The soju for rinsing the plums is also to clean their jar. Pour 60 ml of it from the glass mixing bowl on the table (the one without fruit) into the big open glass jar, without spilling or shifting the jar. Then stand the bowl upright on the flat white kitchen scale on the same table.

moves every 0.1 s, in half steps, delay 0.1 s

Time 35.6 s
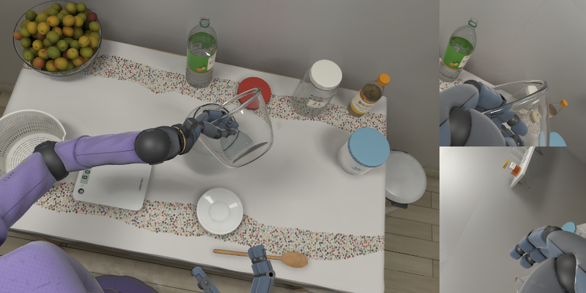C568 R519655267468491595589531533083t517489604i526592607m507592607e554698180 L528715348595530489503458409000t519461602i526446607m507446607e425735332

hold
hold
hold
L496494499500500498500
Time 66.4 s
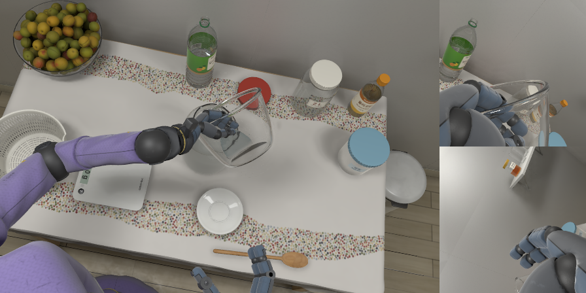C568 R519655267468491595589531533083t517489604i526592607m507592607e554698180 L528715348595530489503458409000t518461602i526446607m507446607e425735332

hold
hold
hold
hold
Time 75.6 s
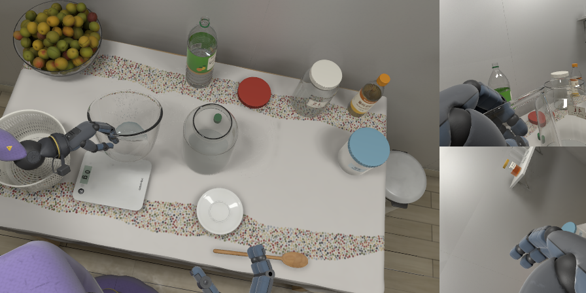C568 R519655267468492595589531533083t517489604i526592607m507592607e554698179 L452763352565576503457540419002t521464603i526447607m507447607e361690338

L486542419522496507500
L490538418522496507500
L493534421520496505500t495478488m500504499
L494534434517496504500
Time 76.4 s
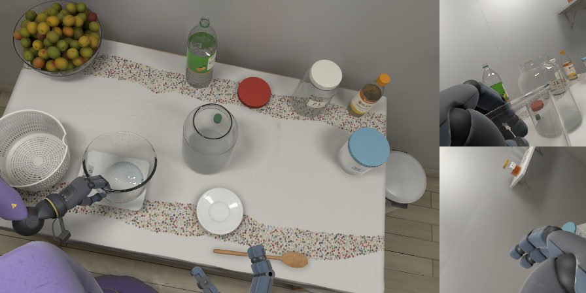C568 R519655267468491595589531533083t517489604i526592607m507592607e553698180 L448781327556580522456551426002t521465603i526448607m507448607e365715335

L497502495508500498500
hold
hold
Lt495478489
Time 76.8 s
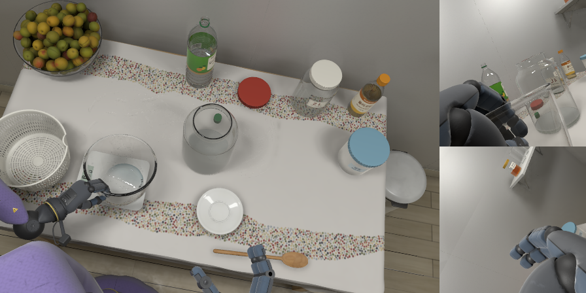C568 R519655267468491595589531533083t517489604i526592607m507592607e553698180 L448784326556580523455552428002t520465603i526448607m507448607e365717335

hold
hold
L500494498
hold
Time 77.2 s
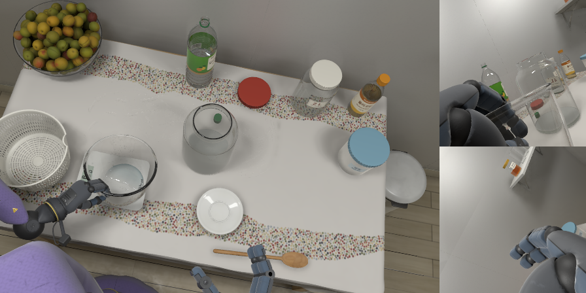C568 R519655267468491595589531533083t517489604i526592607m507592607e553698180 L448784326556580523455552428002t520466603i526448607m507448607e365717335

hold
hold
hold
hold
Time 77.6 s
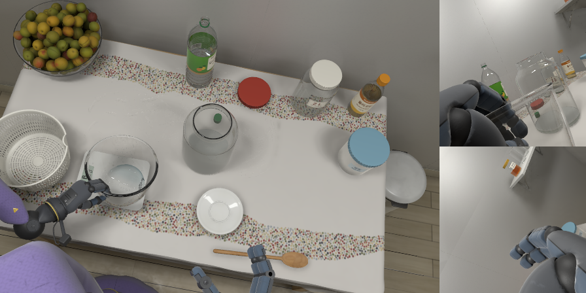C568 R519655267468491595589531533083t517489604i526592607m507592607e553698180 L448784327555580523455552428002t520466604i526449607m507449607e365717335

hold
hold
hold
hold
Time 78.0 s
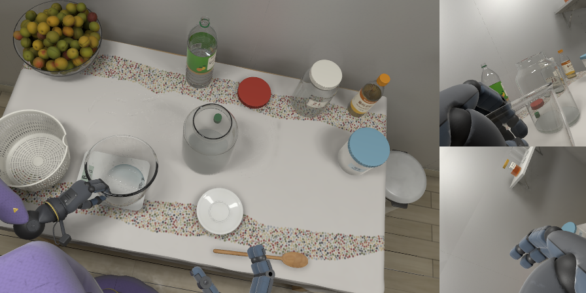C568 R519655267468491595589531533083t517489604i526592607m507592607e553698180 L448784327555580523455552428002t520466604i526449607m507449607e365717335

hold
hold
hold
hold
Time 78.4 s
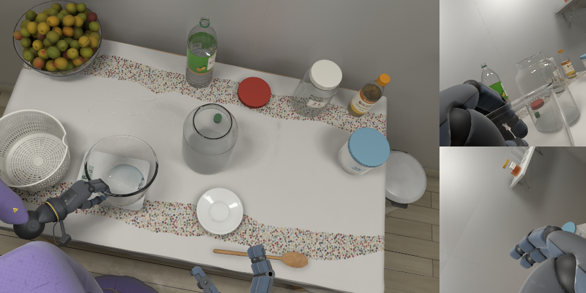C568 R519655267468491595589531533083t517489604i526592607m507592607e553698180 L448784327555580523455552428002t520466604i526449607m507449607e365717335

hold
hold
hold
hold
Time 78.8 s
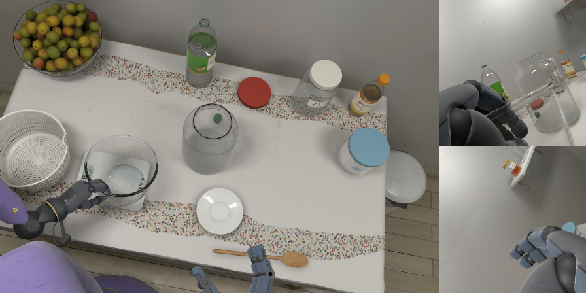C568 R519655267468491595589531533083t517489604i526592607m507592607e553698180 L448784327555580523455552428002t520466604i526449607m507449607e365717335

hold
hold
hold
hold
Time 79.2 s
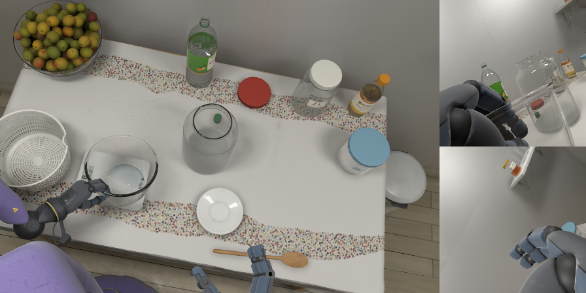C568 R519655267468491595589531533083t517489604i526592607m507592607e553698180 L448784327555580523455552428002t520466604i526449607m507449607e365717335

hold
hold
hold
hold
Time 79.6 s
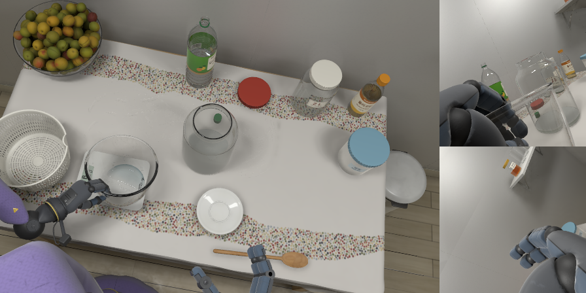C568 R519655267468491595589531533083t517489604i526592607m507592607e553698180 L448784327555580523455552428002t520466604i526449607m507449607e365717335

hold
hold
hold
hold
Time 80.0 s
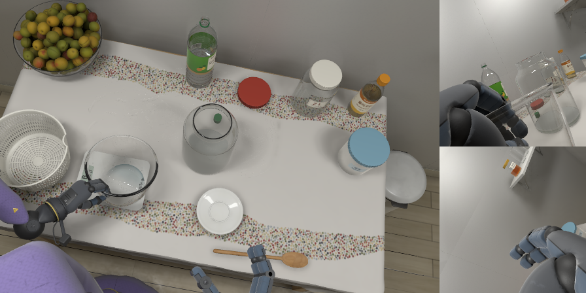C568 R519655267468491595589531533083t517489604i526592607m507592607e553698180 L448784327555580523455552428002t520466604i526449607m507449607e365717335

hold
hold
hold
hold
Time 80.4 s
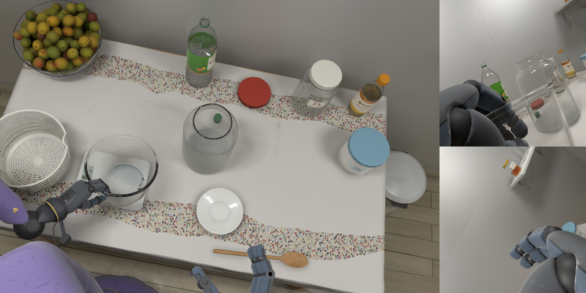C568 R519655267468491595589531533083t517489604i526592607m507592607e553698180 L448784327555580523455552428002t520466604i526449607m507449607e365717335

hold
hold
hold
hold
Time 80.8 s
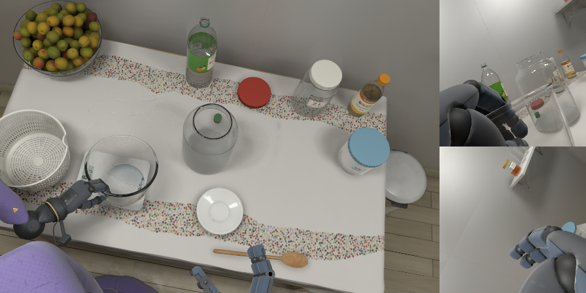C568 R519655267468491595589531533083t517489604i526592607m507592607e553698180 L448784327555580523455552428002t520466604i526449607m507449607e365717335

hold
hold
L499492496505500497500
L495494497509500496500
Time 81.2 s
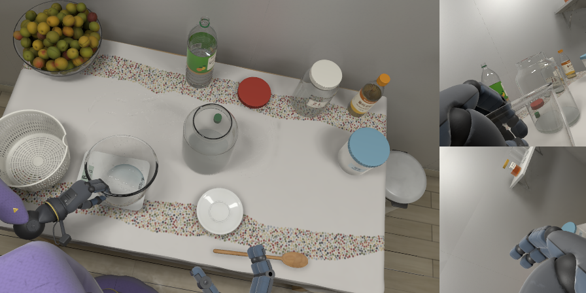C568 R519655267468491595589531533083t517489604i526592607m507592607e553698180 L448784327555580523455552428002t520466604i526449607m507449607e365717335

L493496496511500495500
L490498494513500495500
L490498494515500494500
L491498496515500492500
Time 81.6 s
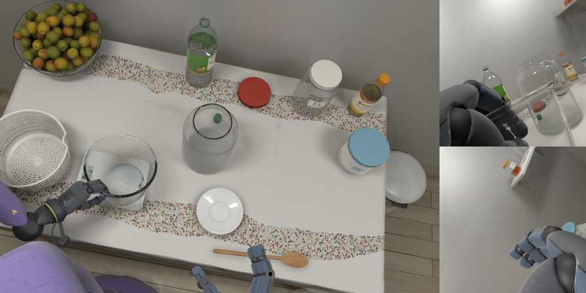C568 R519655267468491595589531533083t517489604i526592607m507592607e553698180 L447785326557578526456556430002t519466604i526449606m507449606e365718334

L491500496515500492500
L491500496515500494500
L491500496513500495500
L493500496513500495500
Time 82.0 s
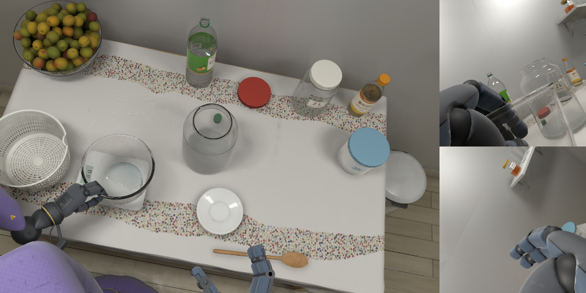C568 R519655267468491595589531533083t517489604i526592607m507592607e553698180 L445786326559574532458562434002t519466604i526449606m507449606e365721332

L493502496515500494500
L491502496515500494500
L491502496513500495500
L493504496511500495500
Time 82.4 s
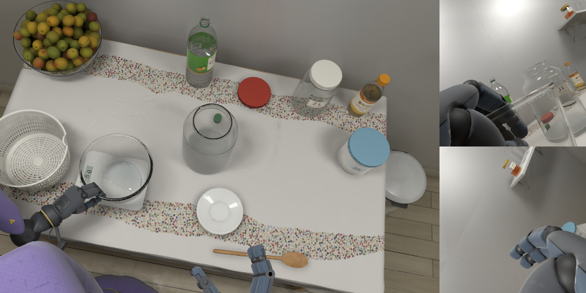C568 R519655267468491595589531533083t517489604i526592607m507592607e553698180 L443789326561570537459568439002t519466604i526449606m507449606e365724331

L493504496511500495500
L493504498511500495500
L495502497511500495500
L497504497509500496500
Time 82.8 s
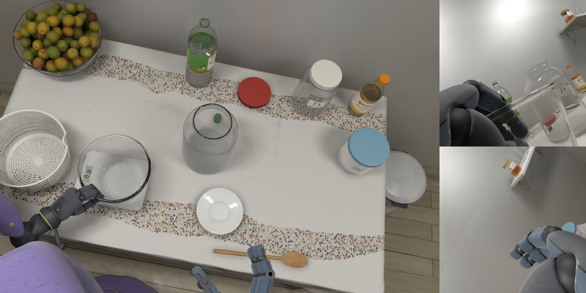C568 R519655267468491595589531533083t517489604i526592607m507592607e553698180 L442791326562568540460571441002t519466604i526449606m507449606e365726330

L497504497
L497502497507500496500
L497502497t496476487i500519487m500501500
L499502496
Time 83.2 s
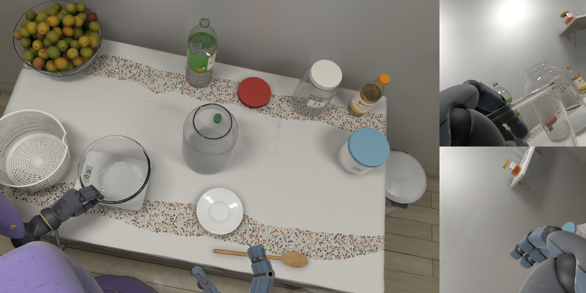C568 R519655267468491595589531533083t517489604i526592607m507592607e553698180 L442793326562567541460572443002t519467604i526449606m507449606e366728329

L500502498
L500500498
L499500496
L497502497
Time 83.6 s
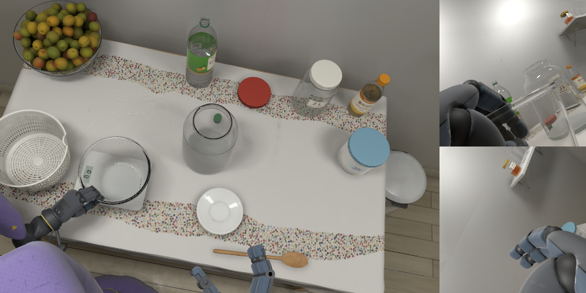C568 R519655267468491595589531533083t517489604i526592607m507592607e553698180 L442795326562566541461572443002t519466604i526449606m507449606e366730328

L497502497
L499492496
hold
hold
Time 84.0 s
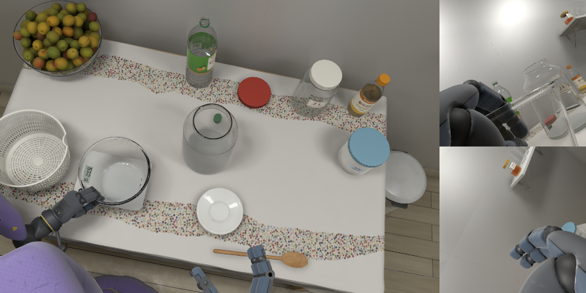C568 R519655267468491595589531533083t517489604i526592607m507592607e553698180 L442796326562566541461572443002t519466603i526449606m507449606e366730328

hold
hold
hold
hold
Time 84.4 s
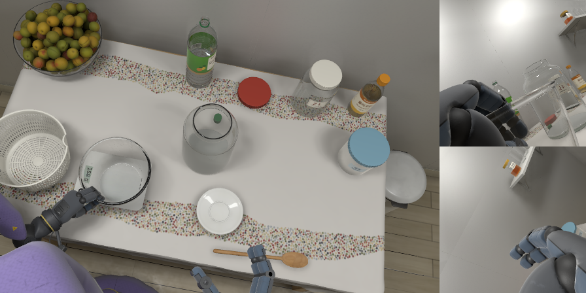C568 R519655267468491595589531533083t517489604i526592607m507592607e553698180 L442796326562566541461572443002t519466603i526449606m507449606e366730328

hold
hold
hold
hold
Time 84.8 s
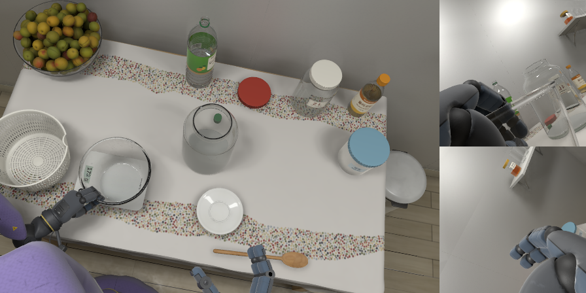C568 R519655267468491595589531533083t517489604i526592607m507592607e553698180 L442796326562566541461572443002t519466603i526449606m507449606e366730328

hold
hold
hold
hold
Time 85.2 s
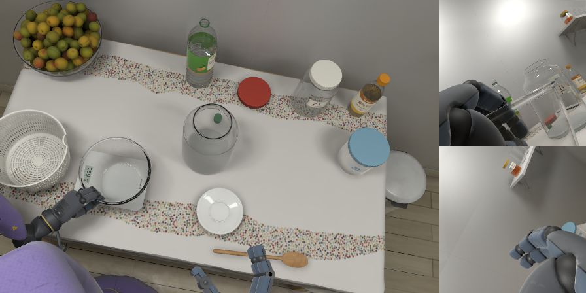C568 R519655267468491595589531533083t517489604i526592607m507592607e553698180 L442796326562566541461572443002t519466603i526449606m507449606e366730328

hold
L498496499
L500502498500500500500t498483492i500515491
Lt499494498i500505498m500501500
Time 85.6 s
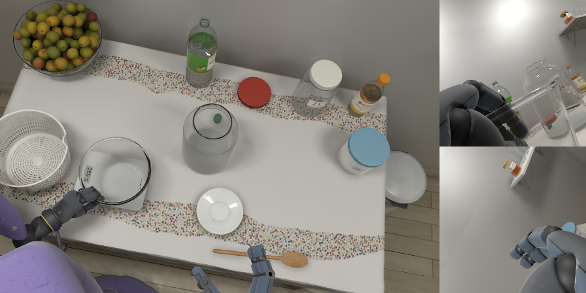C568 R519655267468491595589531533083t517489604i526592607m507592607e553698180 L442796326562566541461572443002t519466603i526449606m507449606e366730328

Lt500502500i500499500m500499500
Lt500504500i500497500m500497500
Lt499506500i500496499m500496499
Lt498517501i500488499m500490499
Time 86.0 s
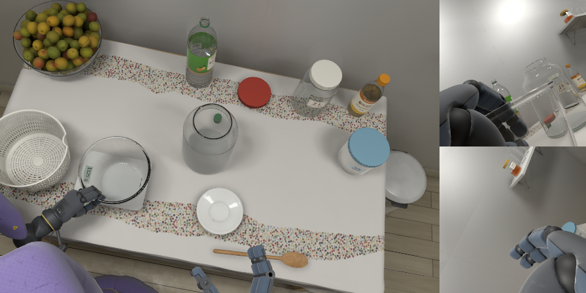C568 R519655267468491595589531533083t517489604i526592607m507592607e553698180 L442796327562567541461572443007t520468603i526445607m507445607e366730328

Lt498517502i500488500m500488500
Lt498512502i500491500m500488500
Lt499505501i500498500m500497500
Lm500501500
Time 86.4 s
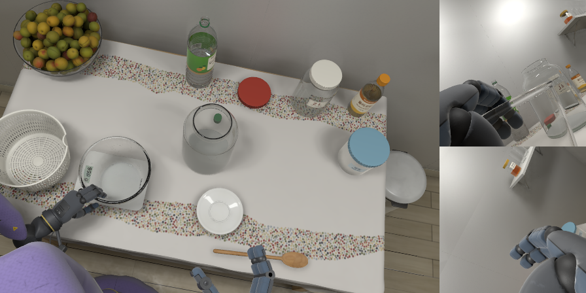C568 R519655267468491595589531533083t517489604i526592607m507592607e553698180 L442796326562566541461572443035t517484605i526433606m507433606e366731327

L500496498t500504500i500498500m500498500
L500490498
L497482497t500506500i500495500m500495500
L495460495
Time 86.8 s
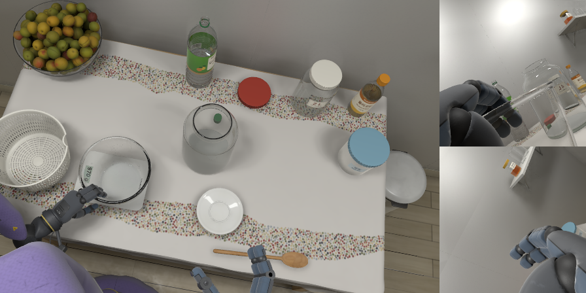C568 R519655267468491595589531533083t517489604i526592607m507592607e553698180 L442795326562566541461572443040t517487605i526432606m507432606e366730328

L495438495500500502500t500505500i500496500m500496500
L498420500501500506500
L500408506502500510500t500504500i500496500m500496500
L504406517503502514500
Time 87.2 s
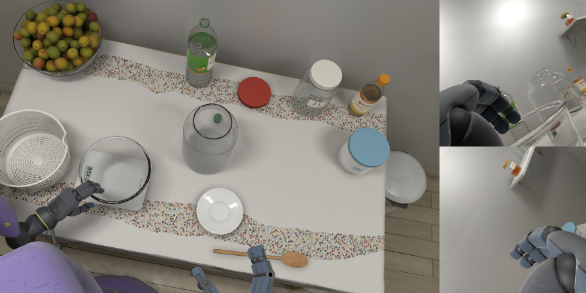C568 R519655267468491595589531533083t517489604i526592607m507592607e553698180 L441781326560568541458571443049t517492605i526428606m507428606e362718333

L510410531504502516500t500504500i500496500m500496500
L515418544504502516500
L519426551502502516500t500504500i500496500m500496500
L519438551502500516500
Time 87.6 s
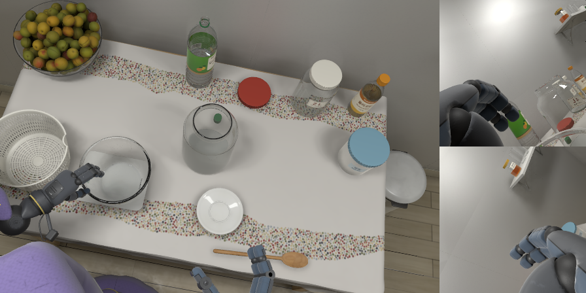C568 R519655267468491595589531533083t517489604i526592607m507592607e553698180 L443765332553573542450568445056t517496605i526424606m507424606e361703337

L516452548501500514500t500504500i500496500m500496500
L510470532502500508500
L504484517501500504500
L501492506
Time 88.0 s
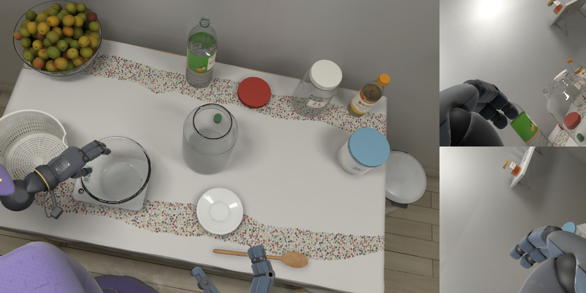C568 R519655267468491595589531533083t517489604i526592607m507592607e553698180 L446755342546578543444563446064t517499605i526420606m507420606e361689338

hold
hold
hold
hold
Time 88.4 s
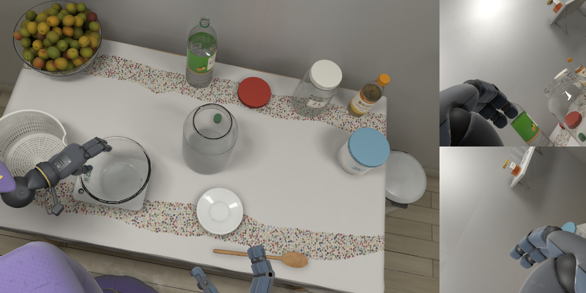C568 R519655267468491595589531533083t517489604i526592607m507592607e553698180 L447754343545578543443562446065t517500605i526419606m507419606e361688338

hold
hold
hold
hold
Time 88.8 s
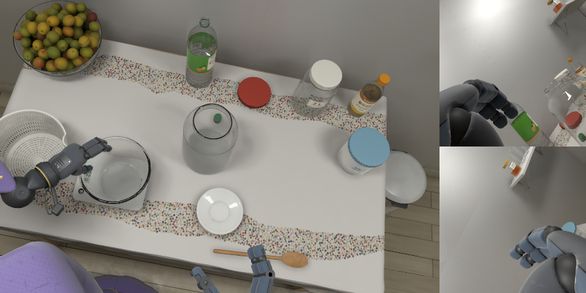C568 R519655267468491595589531533083t517489604i526592607m507592607e553698180 L447754343545578543443562446065t517500605i526419606m507419606e361688338

hold
hold
hold
hold
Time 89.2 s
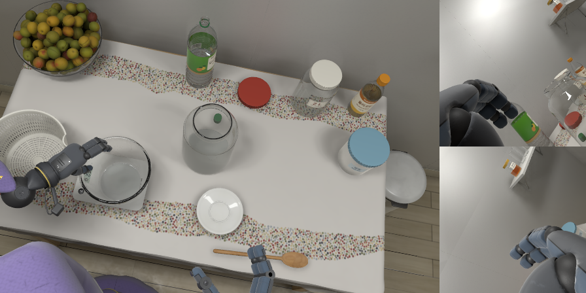C568 R519655267468491595589531533083t517489604i526592607m507592607e553698180 L447754343545578543443562446065t517500605i526419606m507419606e361688338

hold
hold
hold
hold
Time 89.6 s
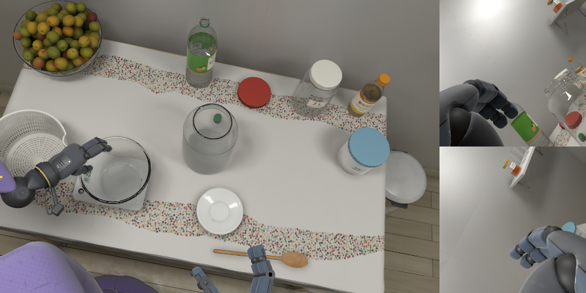C568 R519655267468491595589531533083t517489604i526592607m507592607e553698180 L447754343545578543443562446065t517500605i526419606m507419606e361688338

done
